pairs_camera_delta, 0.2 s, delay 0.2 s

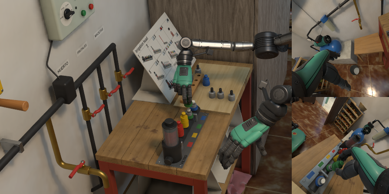R 172 6 1946, 9 84 53, -16 54 -83, 21, tips 15 29 124, 24 66 125, 6 65 125, -10 42 56, -22 42 51. L 275 167 1345, 12 84 54, 98 -18 7, 96, tips 15 12 123, 21 -106 124, 4 -106 125, -13 -107 122, -28 -104 102. Base. Camera 1970, -11 -83 -54

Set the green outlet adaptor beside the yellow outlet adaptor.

R: position x=-1 y=+8 z=+3 rotation rx=+0.2 ry=-0.2 rz=-0.1 grip=-15 thumb thumb_x=+2 thumb_y=+17 thumb_z=-5 index index_x=-2 index_y=-11 index_z=-3 middle middle_x=+0 middle_y=-7 middle_z=-2 ring ring_x=+0 ring_y=+0 ring_z=+0 little little_x=+1 little_y=-1 little_z=+1 | L: position x=+1 y=-1 z=+0
